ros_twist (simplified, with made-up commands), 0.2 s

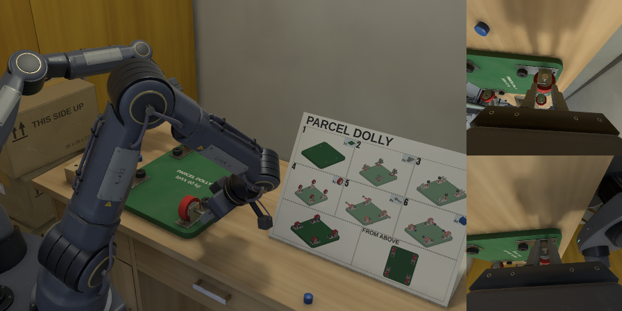R 372 -259 810, 1 64 -76, -100 2 0, 14. L 643 56 846, -1 -65 -76, 100 -1 0, 28. Base. Camera -411 -912 1550, 70 52 -50, 59 -81 -2

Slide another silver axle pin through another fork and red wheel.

right_twist: {linear: {x: 0.000, y: 0.005, z: 0.000}, angular: {x: 0.00, y: 0.00, z: 0.00}}
right_gripper: {position: 0.000}
left_twist: {linear: {x: 0.000, y: 0.000, z: 0.000}, angular: {x: 0.00, y: 0.00, z: 0.00}}
left_gripper: {position: 0.028}
cmd_vel: {linear: {x: 0.000, y: 0.000}, angular: {z: 0.00}}
